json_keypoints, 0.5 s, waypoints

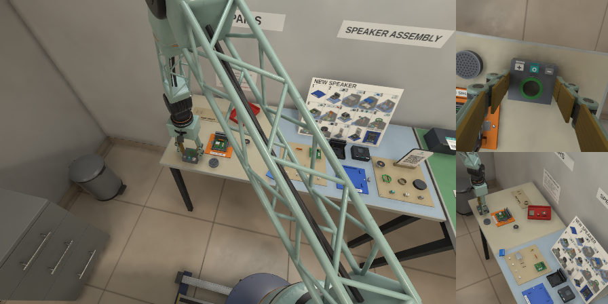R 604 547 36, 0 0 -100, -1 100 0, 76. Base. Camera 51 227 901, 57 13 -81, 23 -97 0
{"arm": {"points": [603.9, 547.5, 155.9, 604.6, 499.0, 36.0, 603.8, 595.4, 35.8]}, "base": [0.0, 0.0, 0.000]}

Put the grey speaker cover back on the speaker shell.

{"arm": {"points": [635.8, 506.6, 211.8, 636.5, 464.2, 91.9, 635.8, 548.5, 91.7]}}
